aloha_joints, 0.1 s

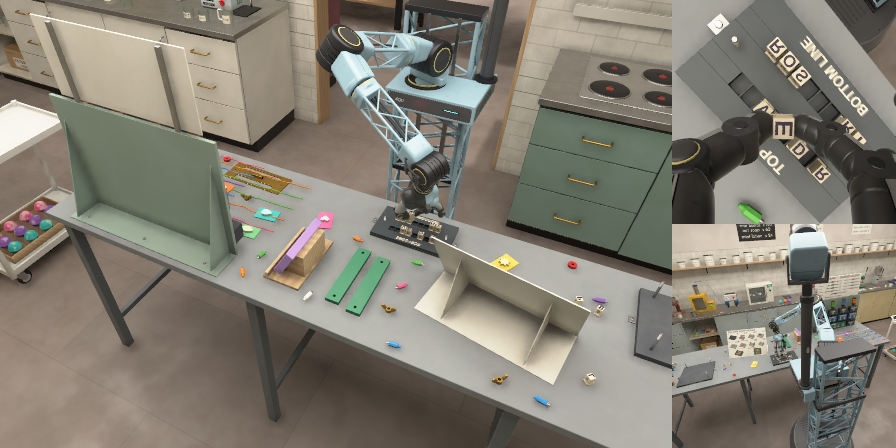R joints 21 69 64 102 -59 81 -70, 596 177 107, -32 -23 -92, -72 69 8, 12, tips 0 -20 176, 30 95 175, 0 15 178, -30 95 176. Torso joints 634. Base. Camera 1829 562 1192, -66 -36 -66, -47 88 -1
[0.369, 1.207, 1.109, 1.785, -1.037, 1.408, -1.223, 0.08, 0.000, -0.020, 0.176, 0.030, 0.095, 0.175, 0.000, 0.015, 0.178, -0.030, 0.095, 0.176, 0.634, 0.000, 0.000, 0.000]

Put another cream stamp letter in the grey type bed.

[0.284, 1.210, 1.112, 1.805, -1.155, 1.453, -1.454, 0.00, 0.000, -0.012, 0.173, 0.030, 0.095, 0.175, 0.000, 0.004, 0.173, -0.030, 0.095, 0.176, 0.633, 0.000, 0.000, 0.000]
